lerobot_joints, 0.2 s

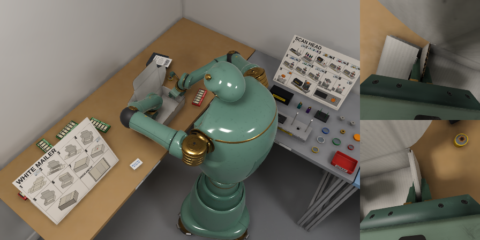R joints 65 41 -85 110 60 -86 95, 504 -158 898, 50 5 -86, 9 -100 0, 9. L joints 98 11 -125 89 91 -68 121, 505 67 877, 28 8 -96, 25 -97 -1, 2. Torso joints 366. Base. Camera -291 766 2301, 37 -46 -81, -78 -62 0
{"right_j1.pos": 65.3, "right_j2.pos": 41.2, "right_j3.pos": -84.7, "right_j4.pos": 110.5, "right_j5.pos": 59.8, "right_j6.pos": -85.7, "right_j7.pos": 95.3, "right_grip.pos": 8, "left_j1.pos": 97.6, "left_j2.pos": 10.6, "left_j3.pos": -125.3, "left_j4.pos": 89.4, "left_j5.pos": 91.3, "left_j6.pos": -67.8, "left_j7.pos": 121.4, "left_grip.pos": 2, "t1.pos": 366.1, "forward.pos": 0.0, "left.pos": 0.0, "turn_left.pos": 0.0}

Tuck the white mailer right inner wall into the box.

{"right_j1.pos": 65.3, "right_j2.pos": 41.1, "right_j3.pos": -84.7, "right_j4.pos": 110.5, "right_j5.pos": 59.8, "right_j6.pos": -85.8, "right_j7.pos": 95.4, "right_grip.pos": 7, "left_j1.pos": 97.0, "left_j2.pos": 10.3, "left_j3.pos": -125.7, "left_j4.pos": 89.0, "left_j5.pos": 90.5, "left_j6.pos": -67.5, "left_j7.pos": 121.6, "left_grip.pos": 0, "t1.pos": 365.6, "forward.pos": 0.0, "left.pos": 0.0, "turn_left.pos": 0.0}
